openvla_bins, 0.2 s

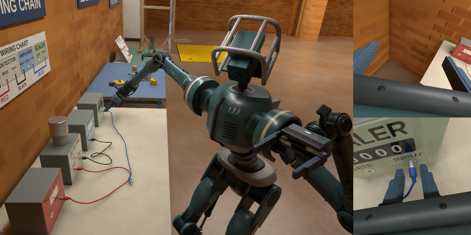R -429 -56 1685, -73 63 27, -5 -44 90, 27. L 233 99 639, -86 39 -34, -48 -35 80, 110. Base. Camera 755, 5 -90 -43

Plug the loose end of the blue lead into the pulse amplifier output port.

146 114 117 129 125 126 62 128 128 128 128 128 128 255 128 128 128
